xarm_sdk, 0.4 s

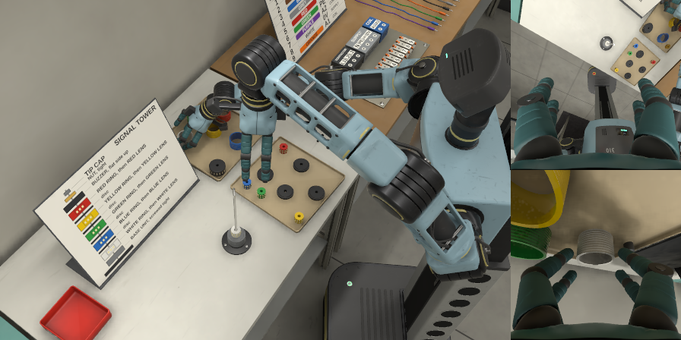R 739 -303 41, 64 7 -76, -10 99 0, 60, tips 19 -38 131, 19 38 131, -19 38 131, -19 -38 131. L 469 99 516, 0 0 -100, 0 -100 0, 112, tips 19 66 131, 19 -66 131, -19 -66 131, -19 66 131. Base. Camera 421 740 1331, 5 -58 -81, -100 -9 0
right.set_servo_cartesian([739.3, -303.5, 41.0, -179.9, 40.2, -174.0])
right.set_gripper_position(456)
right.move_thumb(18.7, -38.0, 131.1)
right.move_index(18.6, 38.2, 130.7)
right.move_middle(-18.6, 37.9, 131.1)
right.move_ring(-18.6, -37.6, 130.8)
left.set_servo_cartesian([468.8, 99.2, 515.5, 180.0, 0.1, 0.0])
left.set_gripper_position(850)
left.move_thumb(18.6, 66.1, 131.0)
left.move_index(18.6, -66.1, 131.0)
left.move_middle(-18.6, -66.1, 131.0)
left.move_ring(-18.6, 66.1, 131.0)
base.move(0.0, 0.0, 0.0)

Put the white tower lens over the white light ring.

right.set_servo_cartesian([739.0, -303.3, 41.7, -179.9, 40.2, -174.0])
right.set_gripper_position(244)
right.move_thumb(18.7, -27.1, 130.3)
right.move_index(18.6, 24.6, 130.0)
right.move_middle(-18.6, 24.6, 130.4)
right.move_ring(-18.6, -24.3, 130.0)
left.set_servo_cartesian([468.7, 99.2, 515.6, 179.9, 0.1, 0.0])
